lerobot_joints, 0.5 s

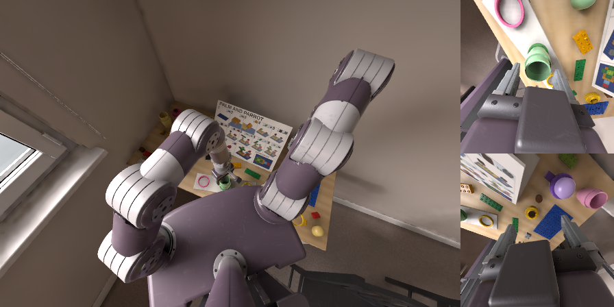R joints 52 27 29 102 0 22 -52, 281 -471 243, 0 0 -100, 0 -100 0, 94. L joints -50 41 36 93 3 10 67, 280 -82 137, -1 0 -100, 33 -94 0, 68. Torso joints 829. Base. Camera 2 -24 936, 44 -15 -89, -32 -95 0
{"right_j1.pos": 51.8, "right_j2.pos": 26.8, "right_j3.pos": 29.0, "right_j4.pos": 101.9, "right_j5.pos": -0.1, "right_j6.pos": 22.4, "right_j7.pos": -51.7, "right_grip.pos": 100, "left_j1.pos": -50.5, "left_j2.pos": 41.4, "left_j3.pos": 36.1, "left_j4.pos": 92.7, "left_j5.pos": 3.0, "left_j6.pos": 10.0, "left_j7.pos": 66.7, "left_grip.pos": 73, "t1.pos": 829.3, "forward.pos": 0.0, "left.pos": 0.0, "turn_left.pos": 0.0}

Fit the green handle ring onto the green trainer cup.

{"right_j1.pos": 51.8, "right_j2.pos": 26.8, "right_j3.pos": 29.0, "right_j4.pos": 101.9, "right_j5.pos": -0.1, "right_j6.pos": 22.4, "right_j7.pos": -51.8, "right_grip.pos": 100, "left_j1.pos": -32.8, "left_j2.pos": 41.0, "left_j3.pos": 36.4, "left_j4.pos": 93.7, "left_j5.pos": 1.7, "left_j6.pos": 9.4, "left_j7.pos": 66.7, "left_grip.pos": 91, "t1.pos": 829.2, "forward.pos": 0.0, "left.pos": 0.2, "turn_left.pos": 0.0}
